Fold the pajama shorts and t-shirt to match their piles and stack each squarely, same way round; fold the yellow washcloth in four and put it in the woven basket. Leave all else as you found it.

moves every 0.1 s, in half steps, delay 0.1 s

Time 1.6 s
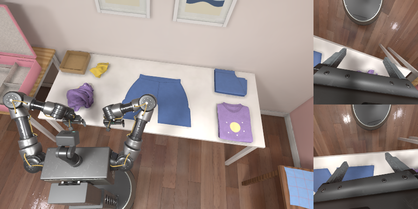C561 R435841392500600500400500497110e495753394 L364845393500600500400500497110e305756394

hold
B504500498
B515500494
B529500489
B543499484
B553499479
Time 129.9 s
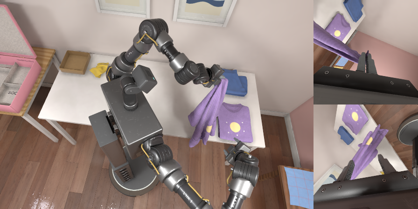C561 R605749336504577564447556436070e573715243 L590708412572558538547419534005e496652428

B499500567
B500500573
B500500578
R502500504 B500500581
L501500506 B500500583
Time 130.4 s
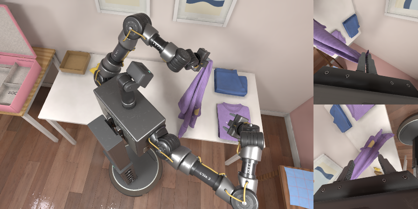C561 R605749374487577563465556425070e601715277 L571707442560558555537419545005e476652434

B500500583
B500500584
R494498499 B500500582
B500500580
B500500577
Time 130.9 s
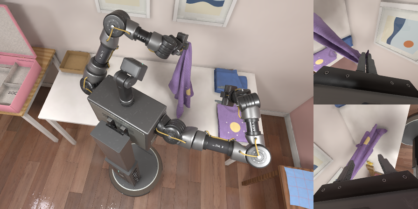C561 R596749412470577557487556418070e617715313 L544707469543558569523419554005e458652435

B500500573
B500500567
B500500561
R500498496 L500498496 B500500553
B500500545
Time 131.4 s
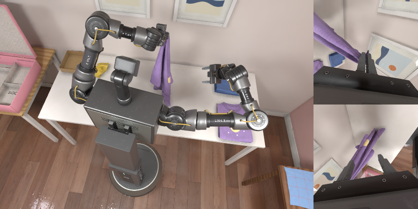C561 R578749445457577547508556417070e624715354 L514707487524558578508419558005e439652431

B500500536
B500500528
R504500498 B500500518
L504500498
R502500496
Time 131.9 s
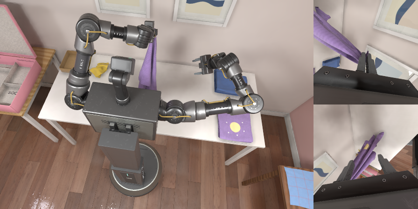C561 R567749458451577541519556419070e623715373 L498707492514558580501419558005e430652427

L502498496
hold
hold
hold
hold
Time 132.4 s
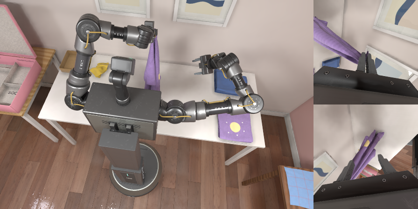C561 R567749458451577542519556419070e623715373 L498707491514558580501419558005e430652427

hold
hold
hold
hold
hold
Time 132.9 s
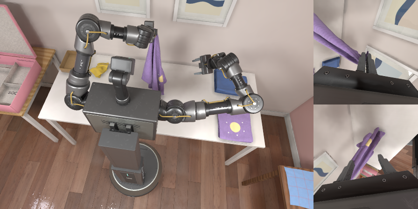C561 R567749458451577542519556419070e623715373 L498707491514558580501419558005e430652427

hold
hold
hold
hold
hold
